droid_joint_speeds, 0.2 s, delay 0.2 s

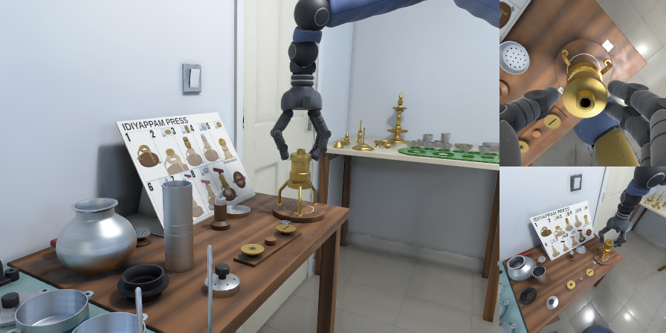R joints 133 49 -132 119 -71 19 -73, 658 -339 177, -1 0 -100, -70 -72 0, 61, tips 0 -42 177, 15 41 178, -15 41 178. Torso joints 626. Base. Camera 183 575 355, 56 -80 -21, -82 -58 1

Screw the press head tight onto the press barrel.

[0.04, -0.04, -0.05, 0.03, 0.03, -0.01, -1.79, 0.66, 0.000, 0.026, 0.000, 0.000, -0.024, 0.000, 0.000, -0.024, 0.000, 0.000, 0.000, 0.000, 0.00]
